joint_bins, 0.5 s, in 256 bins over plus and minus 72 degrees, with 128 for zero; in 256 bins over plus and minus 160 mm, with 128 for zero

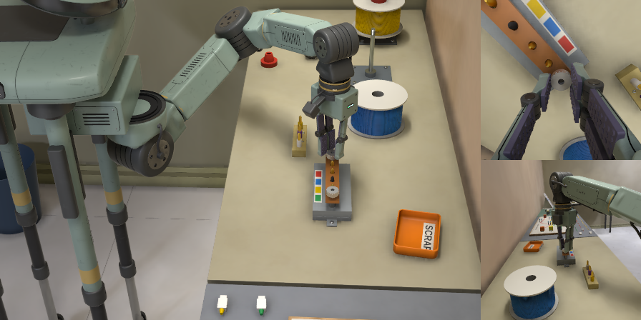R joints -56 112 66 105 61 105 75, 645 -21 800, 0 0 -100, -74 68 0, 23. Torso joints 369. Base. Camera 579 -1369 1719, -8 81 -58, 100 7 -4

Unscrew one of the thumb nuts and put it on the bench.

125 134 132 128 124 122 37 79 129 128 128 128
